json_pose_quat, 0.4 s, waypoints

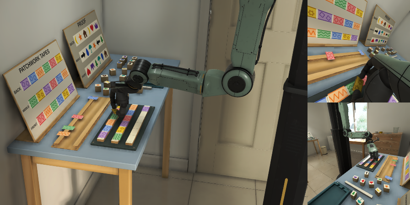R 571 7 838, 13 8 -99, 77 -64 5, 20, tips 23 29 129, 22 84 131, 8 52 83, -13 50 75. Base. Camera -183 1212 1565, 40 -81 -43, -89 -45 3
{"arm": {"position": [0.571, 0.007, 0.838], "rotation": [0.010, -0.901, -0.426, -0.076], "gripper": 0.020, "thumb": [0.023, 0.029, 0.129], "index": [0.022, 0.084, 0.131], "middle": [0.008, 0.052, 0.083], "ring": [-0.013, 0.050, 0.075]}, "base": [0.000, 0.000, 0.000]}

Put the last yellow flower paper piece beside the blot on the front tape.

{"arm": {"position": [0.499, -0.055, 0.830], "rotation": [0.010, -0.979, -0.178, -0.102], "gripper": 0.018, "thumb": [0.022, 0.029, 0.129], "index": [0.022, 0.083, 0.130], "middle": [0.008, 0.052, 0.084], "ring": [-0.013, 0.049, 0.075]}}
